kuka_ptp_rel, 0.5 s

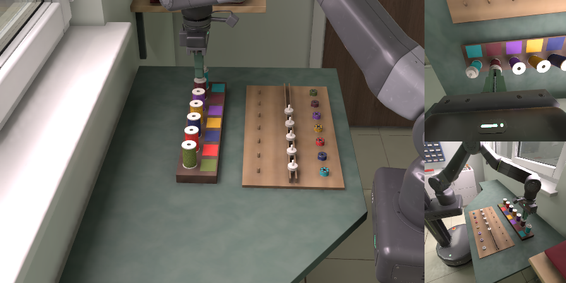R joints 32 62 48 0 70 -39, 600 -417 104, 0 0 -100, -11 99 0, 4. Torso joints 414. Camera 308 893 813, 16 -81 -57, -98 -18 -2

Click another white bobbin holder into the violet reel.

PTP_REL {A1 0.07, A2 -0.47, A3 -0.18, A4 0.00, A5 0.64, A6 -0.07}
GRIP(18.9)
